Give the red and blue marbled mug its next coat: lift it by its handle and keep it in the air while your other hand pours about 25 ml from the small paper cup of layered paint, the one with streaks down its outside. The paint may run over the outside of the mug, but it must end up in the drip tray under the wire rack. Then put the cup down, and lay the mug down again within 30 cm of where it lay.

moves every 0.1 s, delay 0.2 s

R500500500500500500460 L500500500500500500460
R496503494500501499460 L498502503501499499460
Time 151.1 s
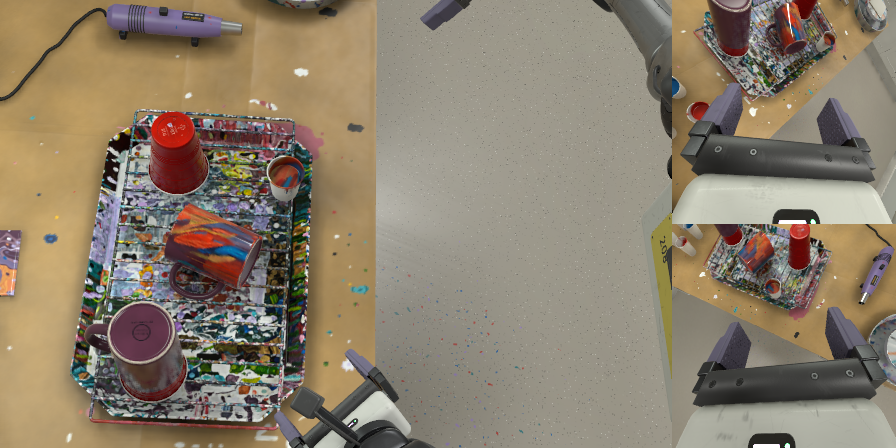C563 R543740460430560461449496586094e631766503 L515750323458559569574478564094e576767237

R489507486500502498460 L496504507502498498460
R482510478501504497500 L494507511502497497500
R478512473501504497500 L492508513503497497460
R477514471501505497460e473484500 L492509515504496496464
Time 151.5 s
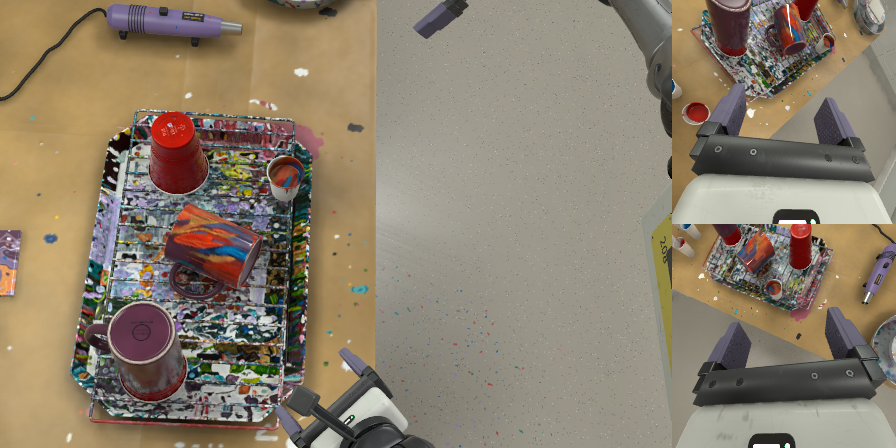C563 R539742456431562462450497587089e630763503 L514751325458559569572475565081e575768238

R475515470501505497460e458509488 L491510516504496496500
R473515466501505496460e448524478 L491510516504496495500
R471516463501506496463 L489511516504495495500
R471517462501506496500 L489512518504495495500
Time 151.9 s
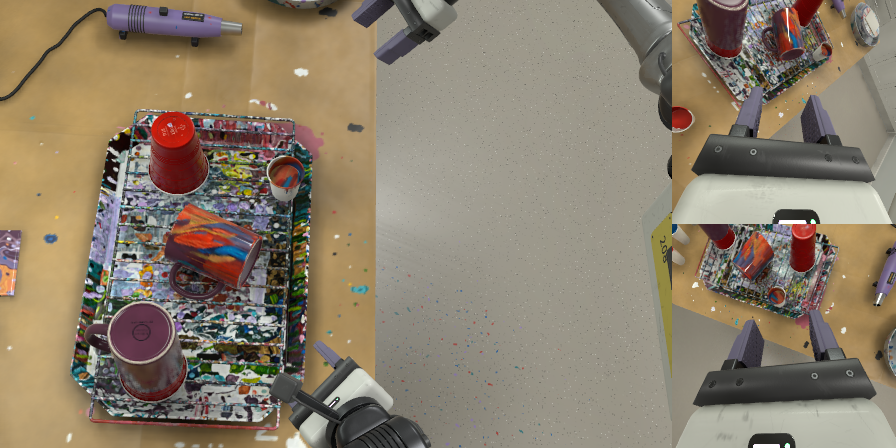C563 R529748445432566468457498590053e619758503 L511755332458558570567468567045e572771243

R471518462501506495500 L490513519504495495500
R470518462501506495500 L490512519505495495500
R469518461501506496500 L489512519505495495500
R470518461502507496500 L489511519505495495500
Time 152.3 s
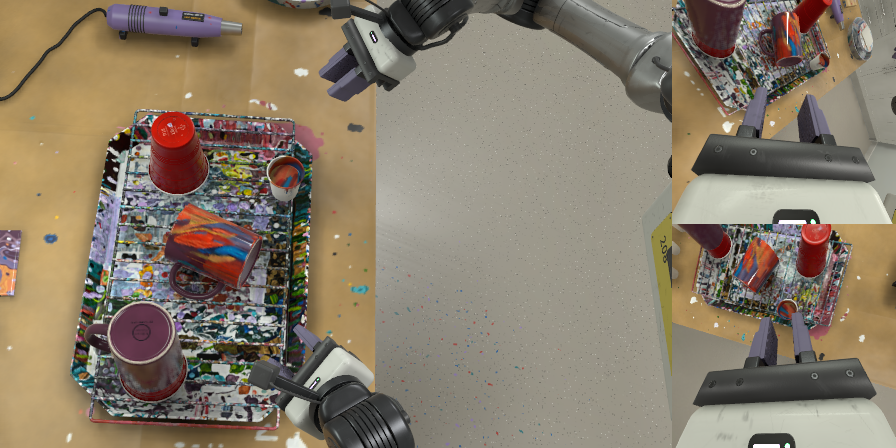C563 R517755429434571475465500594020e597767491 L507760340457557570559459570040e569775250

R471518462502507495500 L489511518504494495500
R471518463501506495500 L490512518504494495500
R470518463501506496500 L490512519504495495500
R470518463501506496500 L490512519505495495500
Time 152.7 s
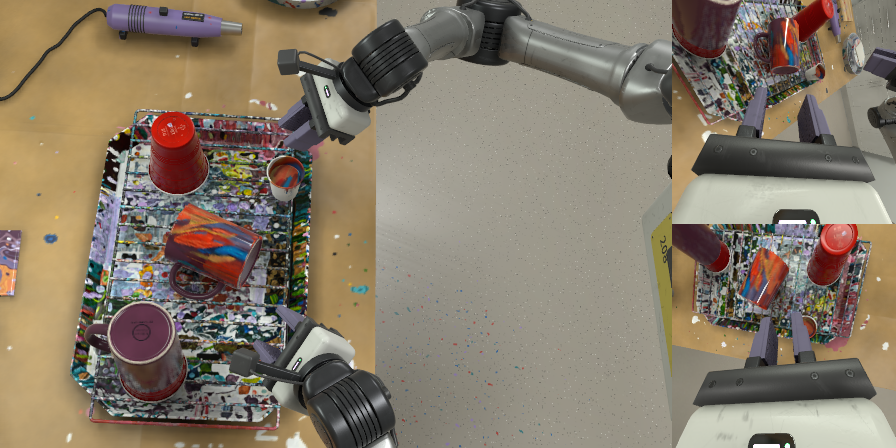C563 R503763414437576483474500596020e579772475 L502765347456556570550450571040e567779258

R471518463501506496500 L489512519505495495500
R471518465501506496500 L489512519505495495500
R473520470501505497500 L489512519504495495500
R474520475500503498500 L490512519504495495500
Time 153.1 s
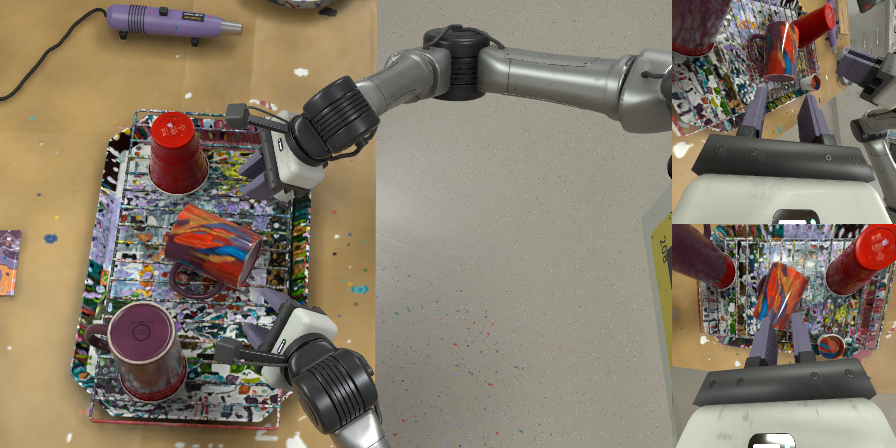C563 R491770398441580489482500598020e567773458 L498770356455555571541442571040e565782266

R478519483500502499500 L491510517504495495500
R482516489500501499500 L492509514504496496500
R487513494 L493507510503497498500
R492509497 L496505507502498498500
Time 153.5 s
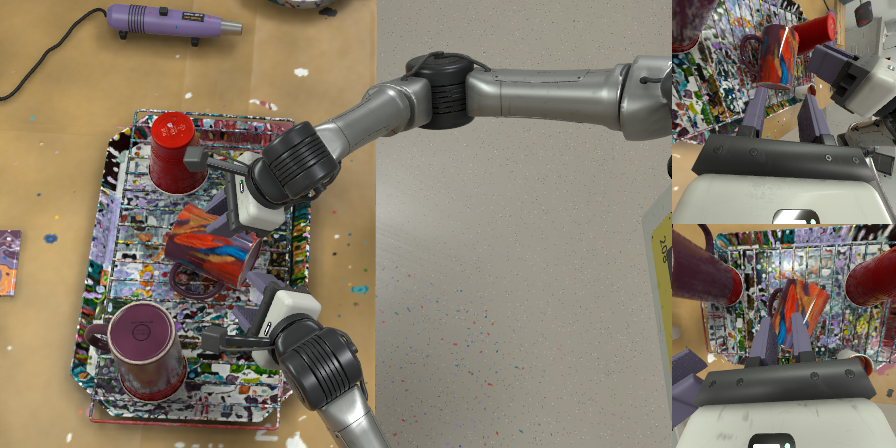C563 R480778389443582493486500599020e560773445 L494775363455554571531435570040e564785274

R496505499
L500501501
hold
hold
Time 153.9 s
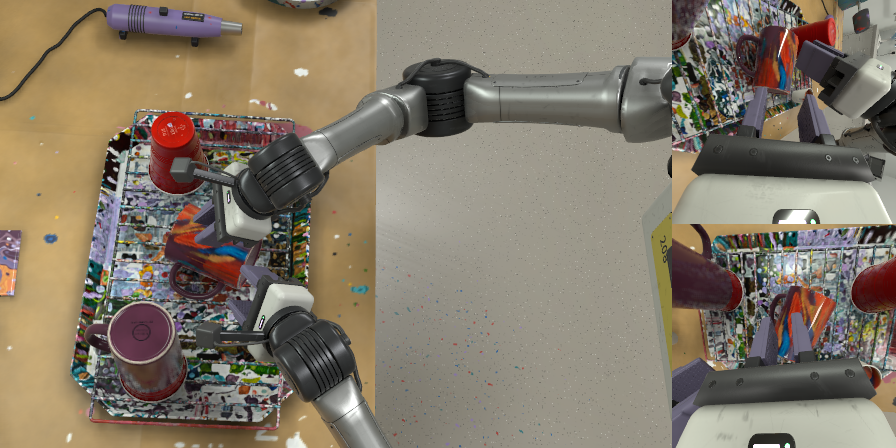C563 R477781388443582493486500599020e559773442 L492777366454554571528433569040e563786278

R499503500
R497508499
R495514497
R494516496500501500500
R494513496
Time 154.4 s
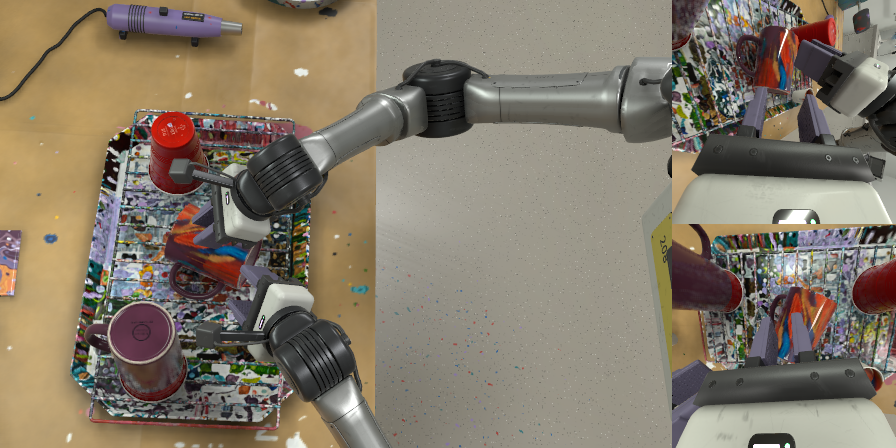C563 R477783388443582492486500599020e560773442 L492777366454554571528433569040e563786278

R494510497
R495507497
R496506498
R498504499
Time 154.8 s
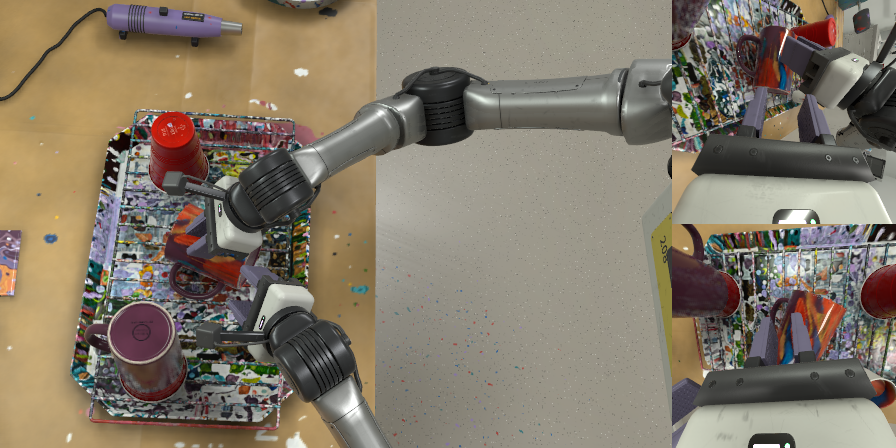C563 R474788386443582493487500599020e560775439 L492777366454554571528433569040e563786278

R499502500
R500502500
R500502501
R501503503500501500500
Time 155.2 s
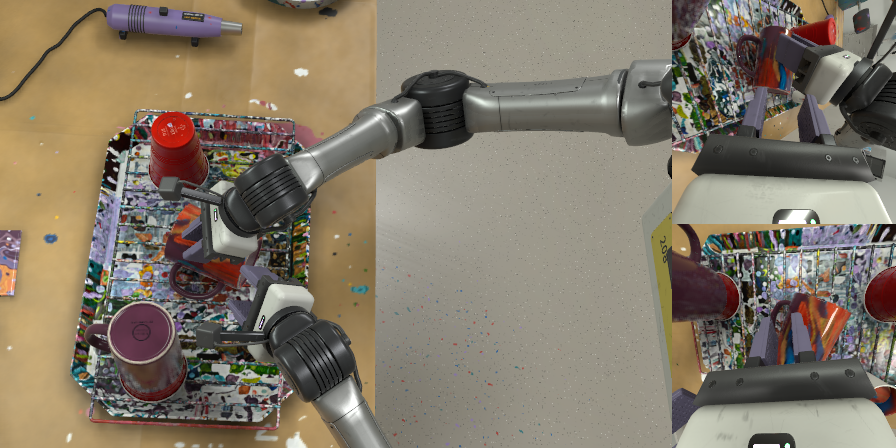C563 R473790386443582493487500599020e559775438 L492777366454554571528433569040e563786278

R502503507
R504503510
R506503514500500500500
R507505518
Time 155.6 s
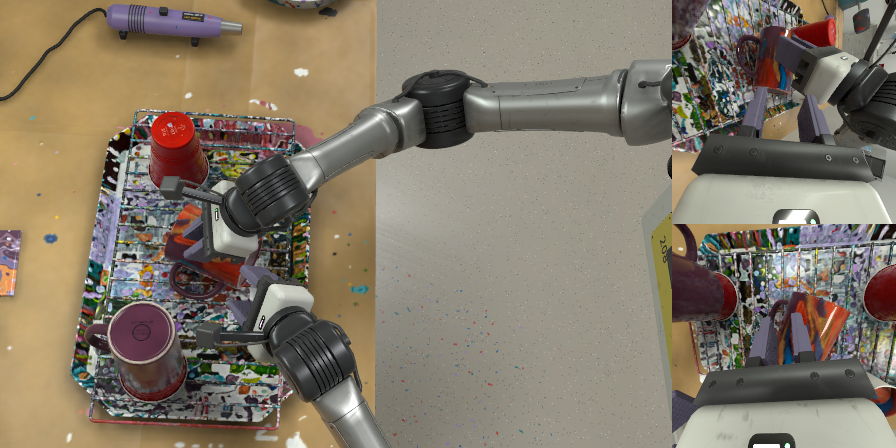C563 R473791387443582493488500599020e560776439 L492777366454554571528433569040e563786278

R508505521
R509505523
R509505524
R510506525
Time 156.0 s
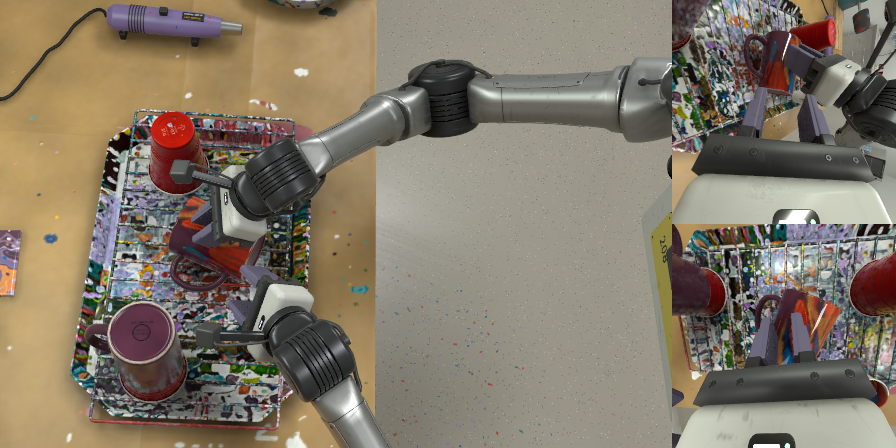C563 R476791393443582493488500599020e563777446 L492777366454554571528433569040e563786278

R510505524
R509505523
R508506522
R507506520
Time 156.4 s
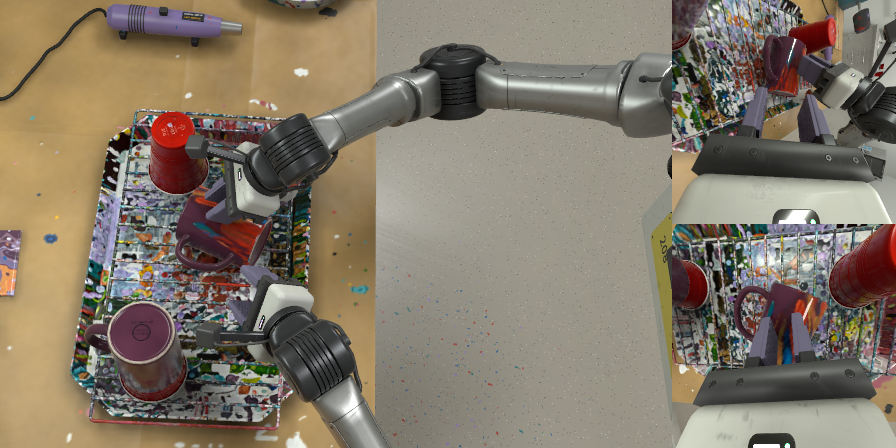C563 R480791403443582493488500599021e567778454 L492777366454554571528433569040e563786278

R505505515
R503504510
hold
hold
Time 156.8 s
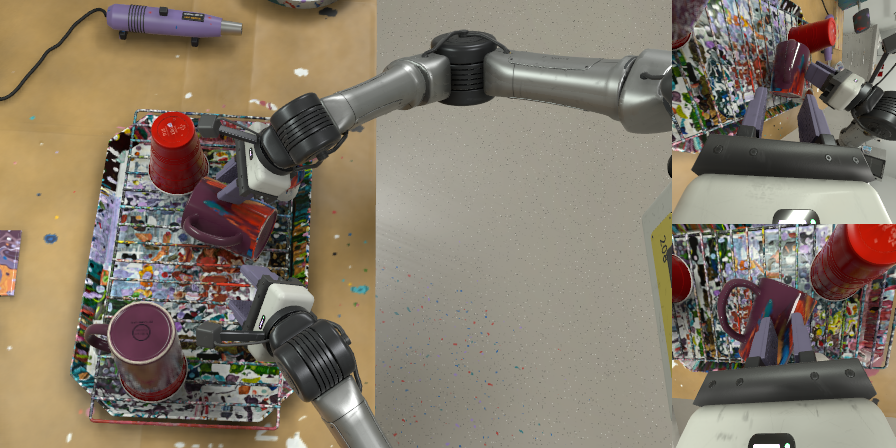C563 R483791411443582493488500599021e572778461 L492777366454554571528433569040e563786278

hold
L494504509501500500500
L488510520
R500504501 L482514530502500499500
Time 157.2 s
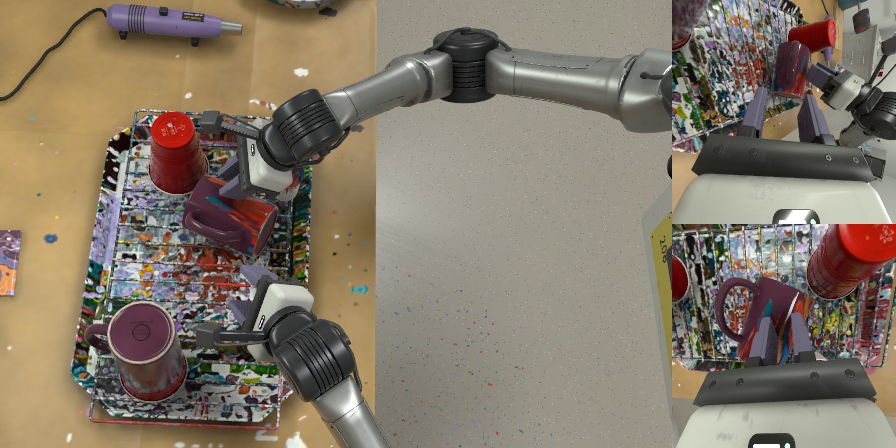C563 R484791412443582493488500599021e572778461 L492777366454554571528433569040e563786278

R500505501 L478516534503500499500
L476518537504501499500
R500506500 L476519537504501499500
L478518534503500499500
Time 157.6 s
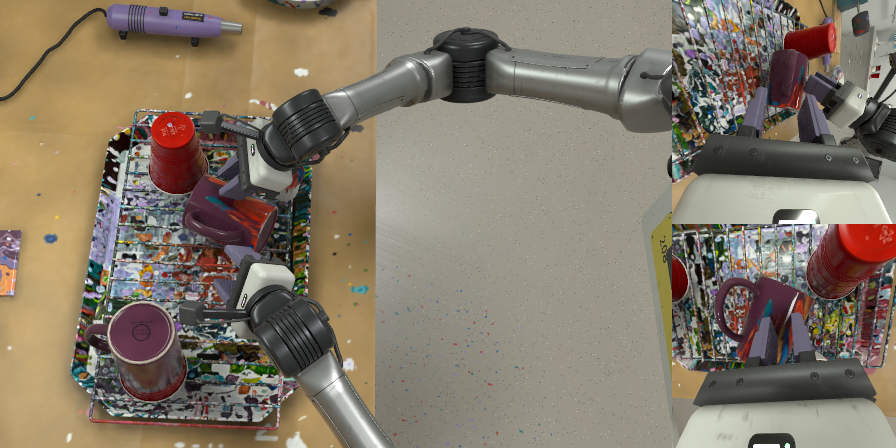C563 R484791412443582493488500599021e572778461 L485782377455552573528431567040e561786289

L481515530502500499500
L484513524
L486511518
L489510513
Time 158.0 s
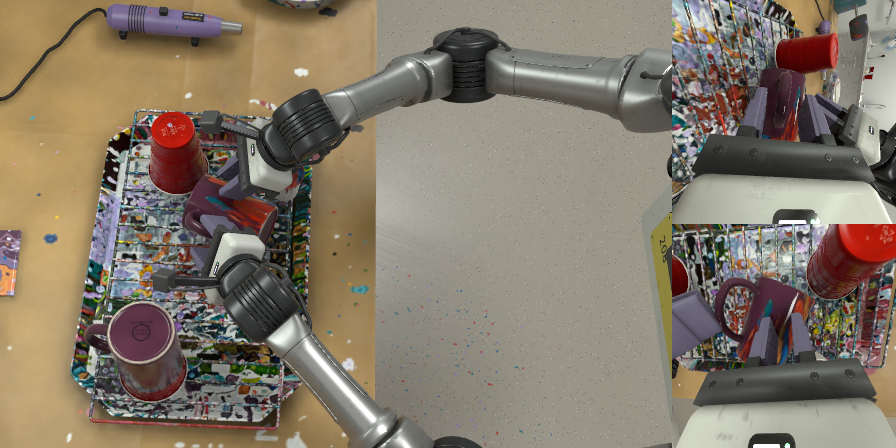C563 R484791412443582492488501599021e572778461 L477789391457550575527427563040e558782305

L491507511
L493505508
L496504505
hold
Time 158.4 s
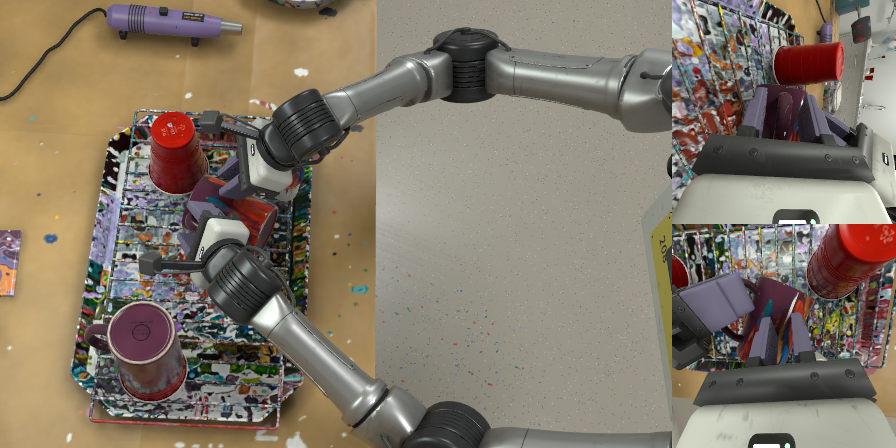C563 R484791412443582492488501599021e572778462 L472793398457549576527427563040e556778314

L500500500
L500500499500499500460
hold
hold
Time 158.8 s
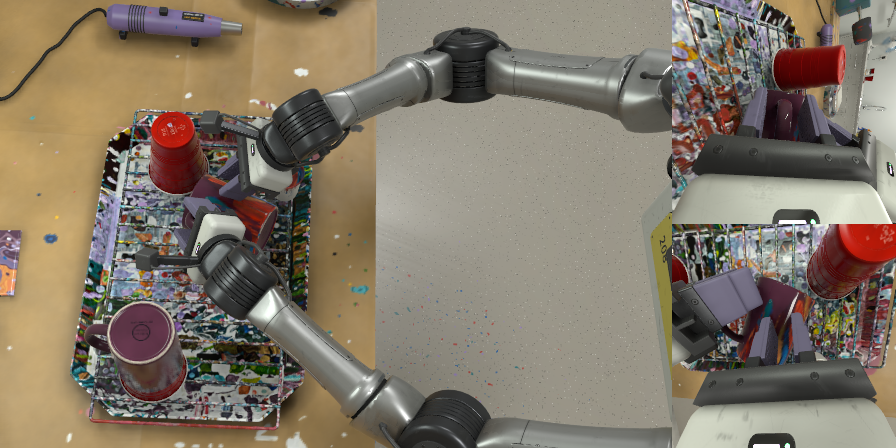C563 R484791412443582492488501599021e572778462 L470794399457549575527427563040e556776316

hold
hold
hold
hold
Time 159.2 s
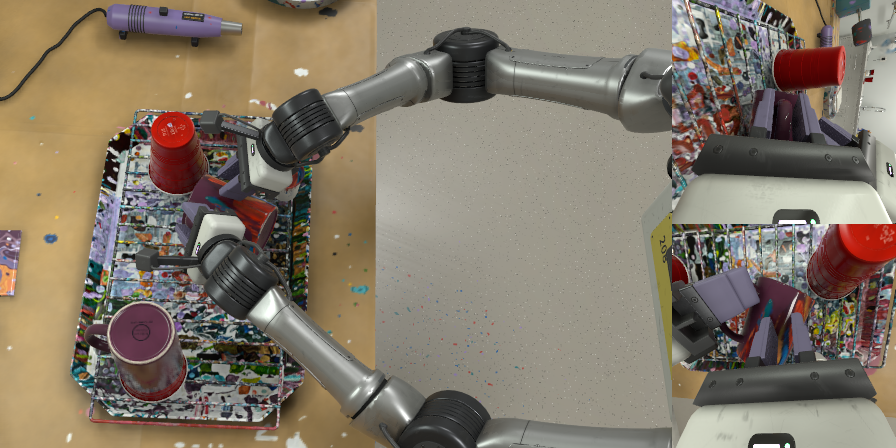C563 R484791412443582492488501599021e572778462 L470794399456549575527427563020e556776316

hold
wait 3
R503499505
R508492511501501500500 L500500499
R516485516500503502500 L500495500
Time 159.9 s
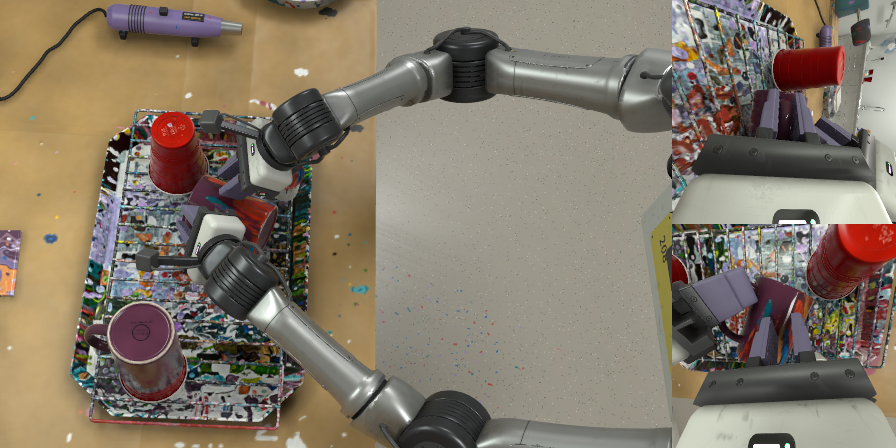C563 R484791412443582492488501599020e572778462 L470794399456549576527427563015e556777316

R521483516500505503500 L500491500
R516489511 L500490500e494491492
Le491487486
Le489483485
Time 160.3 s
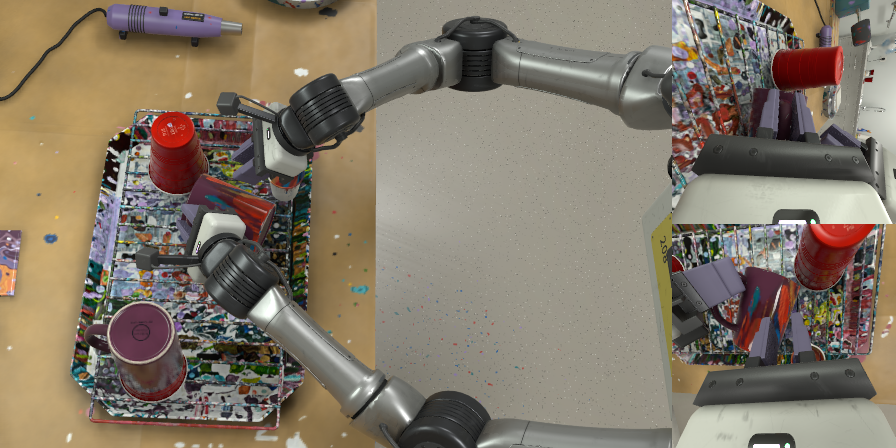C563 R490786417441580495492500600020e576777468 L471793399456550575527427563015e556776316

L499499500501501499500e490481486
Le489478489
Le490478490
Le491478491
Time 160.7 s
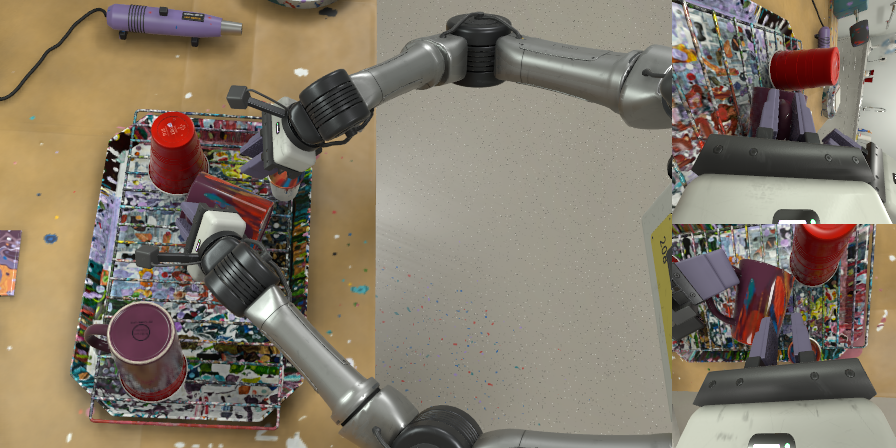C563 R491785418441580496493500600020e577777469 L470792399456549575527427563015e552770310

L500499499e492479493
Le493478494
Le494478496
Le494478498
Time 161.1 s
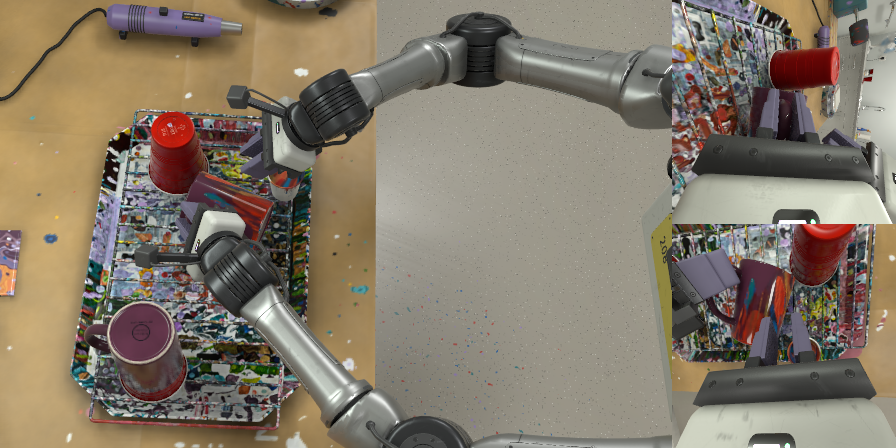C563 R491785418441580496493500600020e577777469 L470792399456549575527427563015e548761307

Le495479500
Le496481501
Le497482502
Le498484502
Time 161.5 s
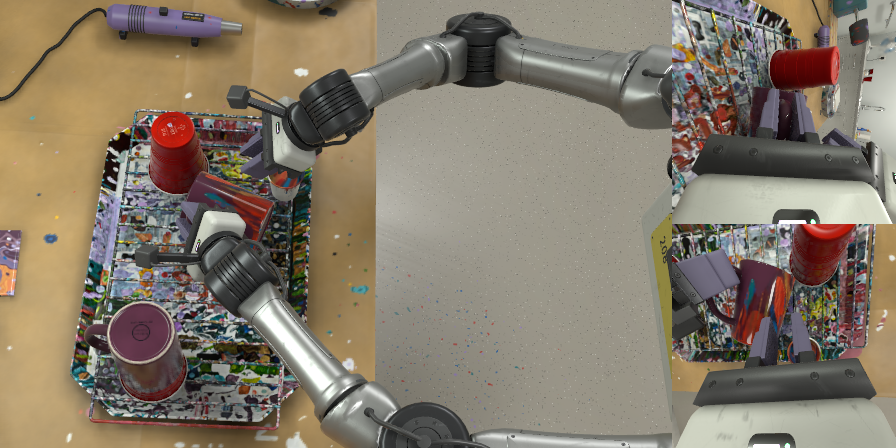C563 R491785418441580496493500600020e577777469 L470792399456549575527427563015e545752306

Le498486503
Le498487504
L500499500
Le499491503
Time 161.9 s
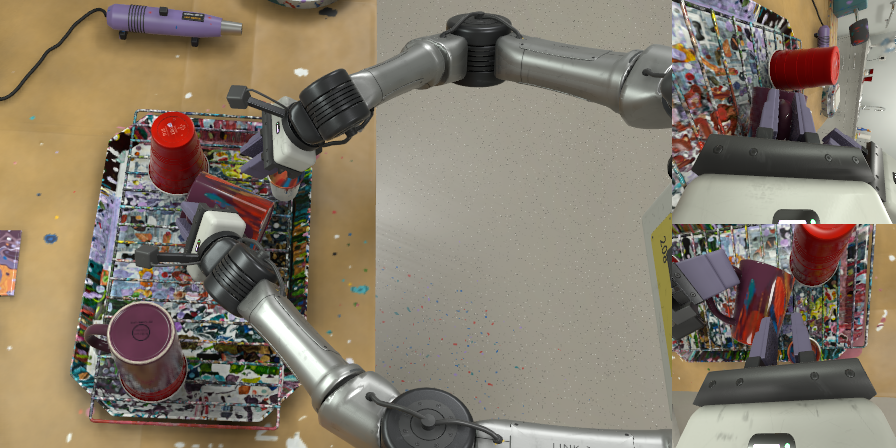C563 R492785418441580496493500600020e577777469 L470792399456549575527427563015e544745308

Le499489504
hold
Le499492504
hold
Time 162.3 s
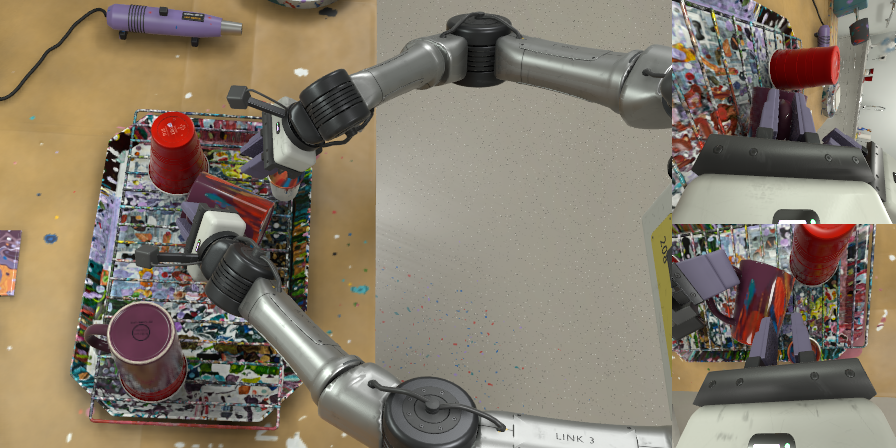C563 R492785418441580496493500600020e577777469 L471792399456549575527427563015e544741309

Le500492503
hold
Le500492504
R500499500500500500540
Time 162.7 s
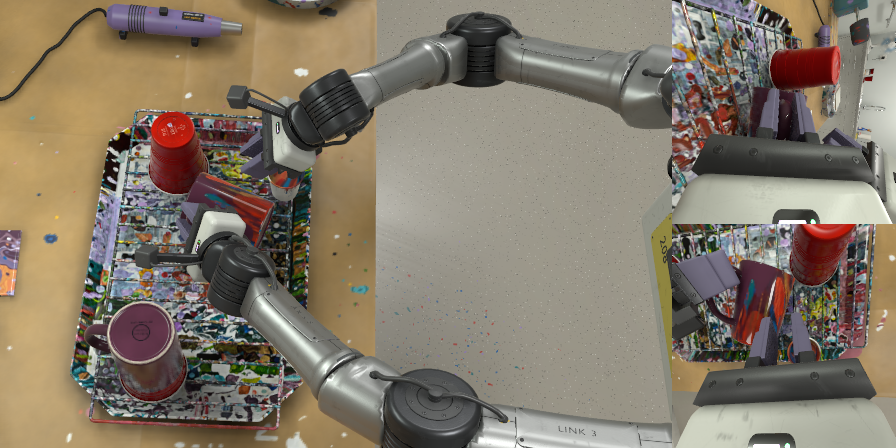C563 R492785418441580496493500600020e577777469 L470792399456549575527427563015e544738311

R513498504500504502540 L500493499
R532496510500509504540 L501487499501499499500
R543499513500511505540 L504482498502496499500
R541506512500511505540 L507484497504494499500
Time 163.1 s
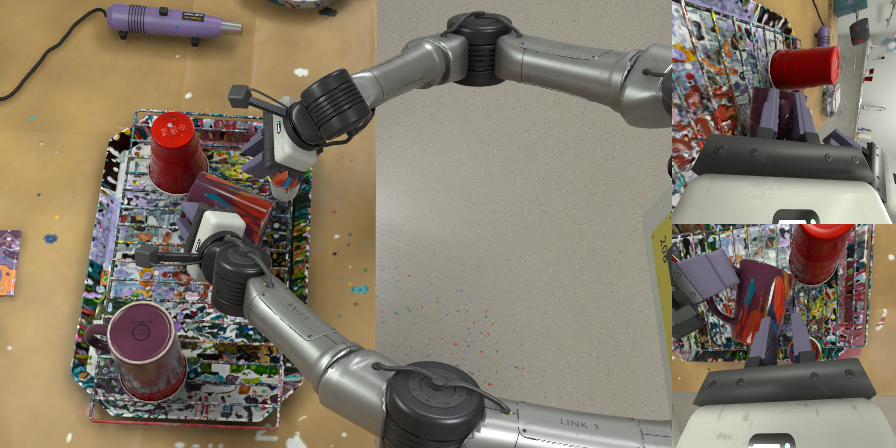C563 R493785418440580497495500600020e578777470 L470791399456549575527427563015e544736312

R532514508500508504540 L508487494506492499500
R521518504500505503540 L509491492507490498500
R512518501500502501533 L511493491507488498500e499498479
R506514501e506504501 L512494492508488498500e500505478
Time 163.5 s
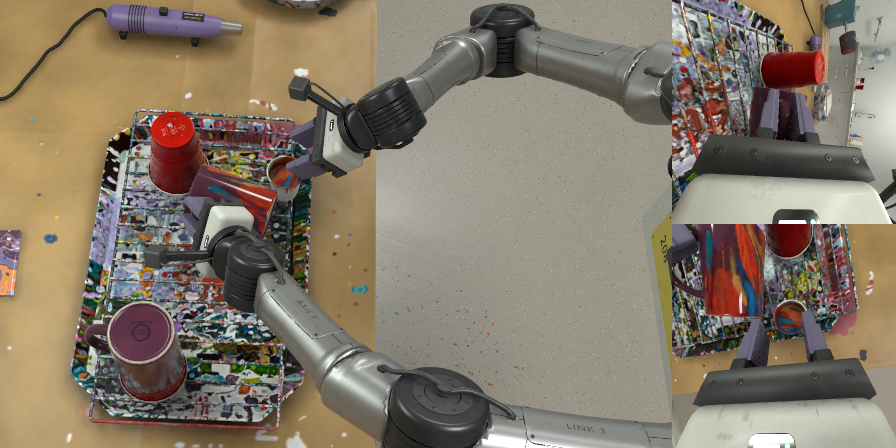C563 R510787423434575506509500600047e589781477 L473785398451546574522424562015e543729307

R502509501e504504500 L510495491508488499500e500509479
L507496489508488499500
L504497487508488499500
L502499486508488499500
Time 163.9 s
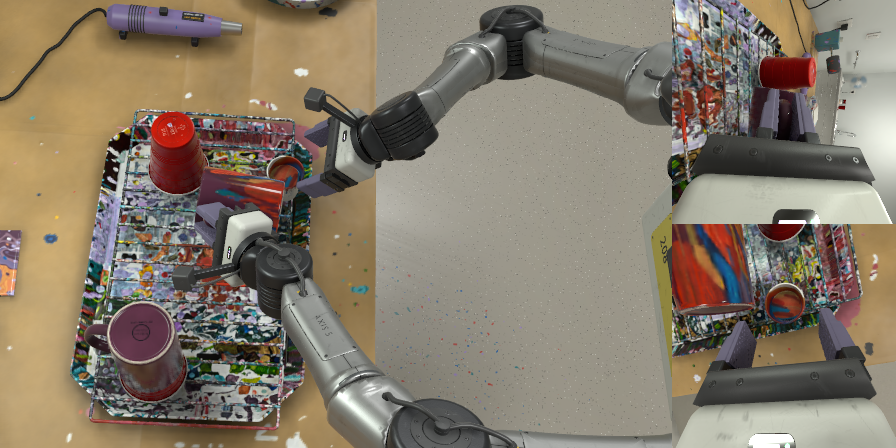C563 R513793423434575507511500599080e593784478 L477783394439540568510418556015e543730298

L500501486508488499500
L498501485508488499500
L498501485508488499500
L498501486507490499500
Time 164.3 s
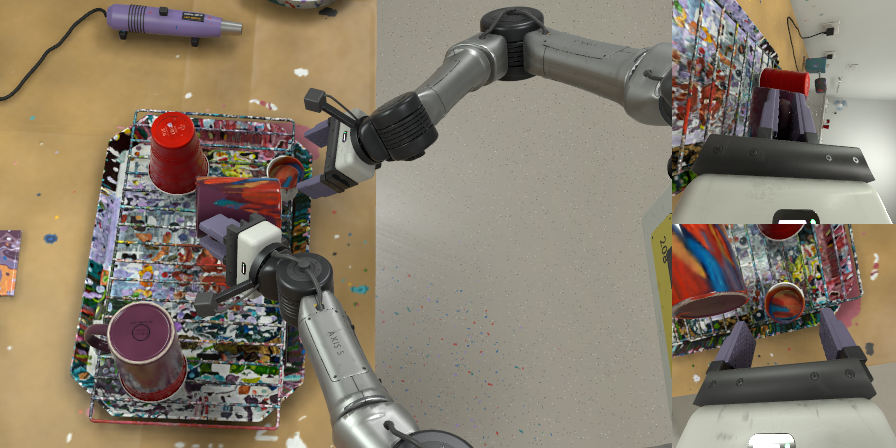C563 R513793423434575507511500599080e594784478 L478782388427534560499413549015e543735292

L499501491505493499500
L499500494504495500500
L499499497503497500500
hold
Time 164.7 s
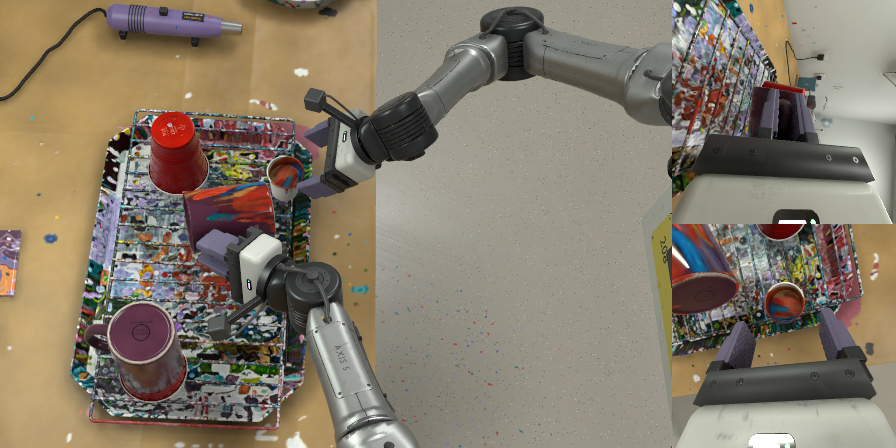C563 R513793423434575507511500599080e594784478 L477783383420530551492409540015e544740288

L500499500
hold
hold
R496506500
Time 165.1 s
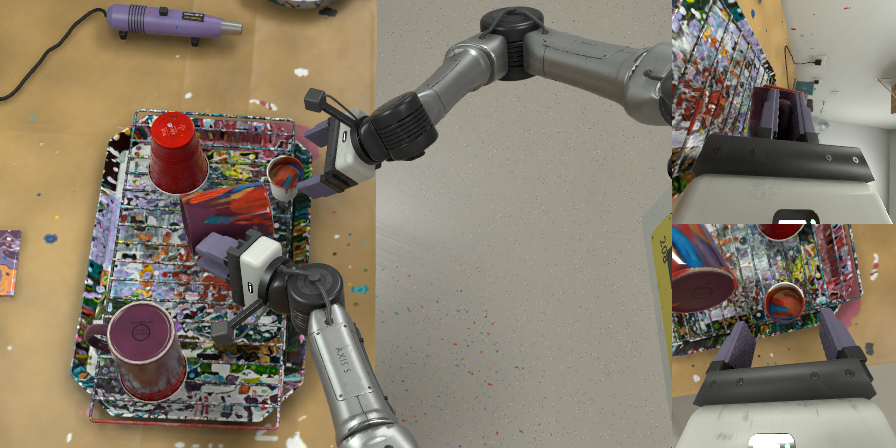C563 R513793423434575507511500599080e594784478 L477783382418529550491408539015e544741288

R491515501500501500500
R487522501
R484525502500500501497
R484524502
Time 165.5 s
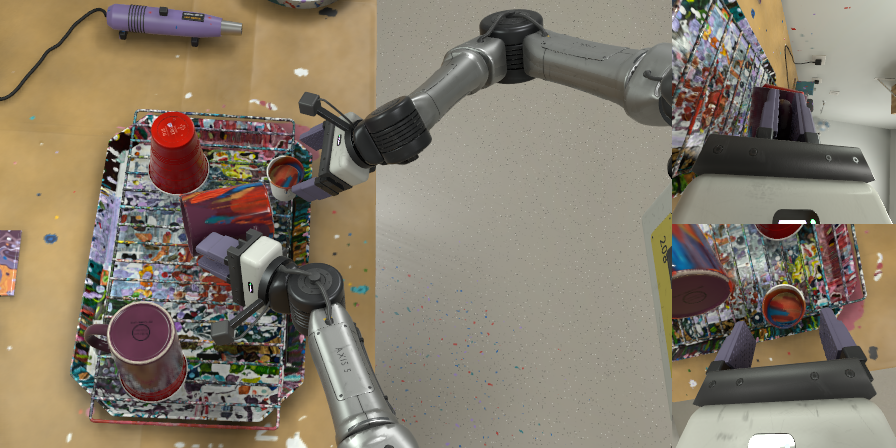C563 R511797423434575508511500599080e594785477 L477783382418529550491408539015e544741288

R485521502
R487517501500500500497
R489514500
R492510500500500500497
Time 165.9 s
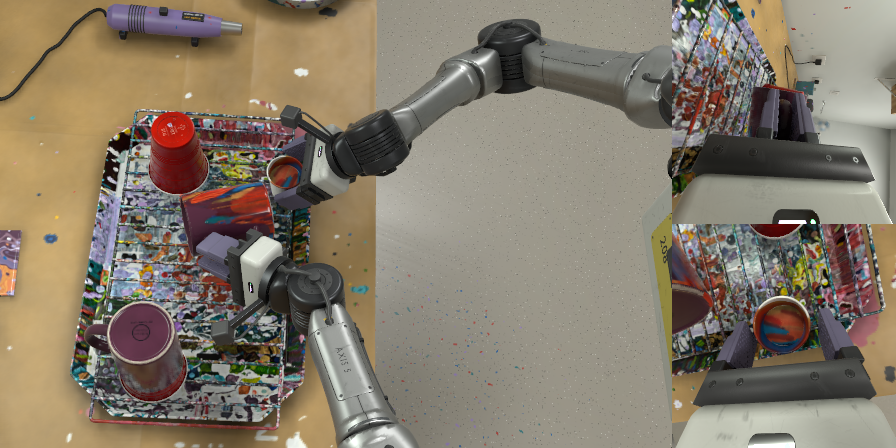C563 R505806424433574508511500599074e594788475 L477783382418529550491408539015e544741288

R495506501
hold
R499500500
R499500500500500500497
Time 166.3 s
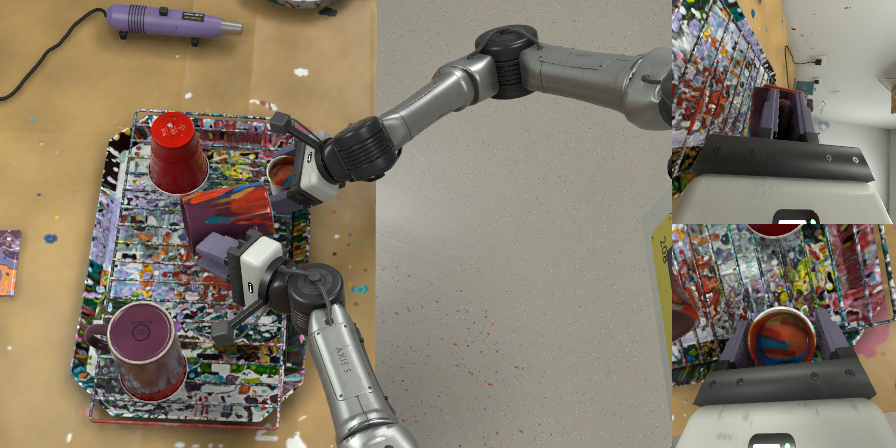C563 R502810424434574508511500599071e593789473 L477783382418529550491408539015e544741288

hold
R500499500500500500497
R500499500
R499500500500500500497
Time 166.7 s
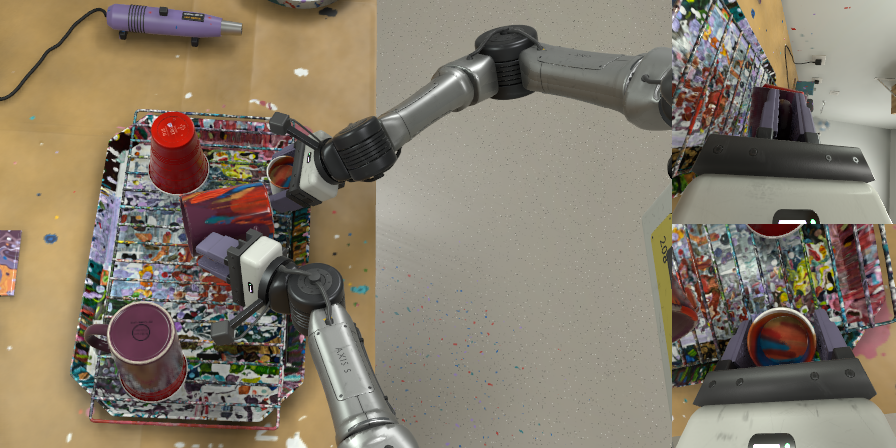C563 R502810424434574508511500599065e593789473 L477783382418529550491408539015e544741288

R499500500
R500500500500500500497
hold
R500500500500500500497
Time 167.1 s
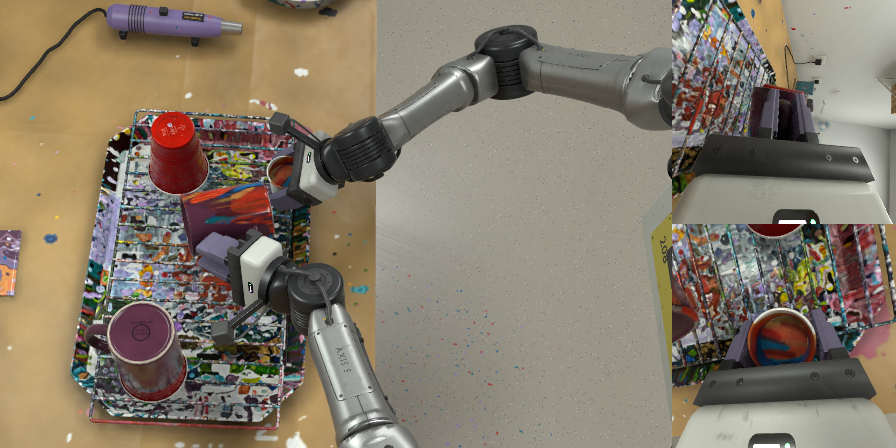C563 R502810424434574508511500599059e593789473 L477783382418529550491408539015e544741288

hold
R499499500500500500497
hold
R499500500500500500497
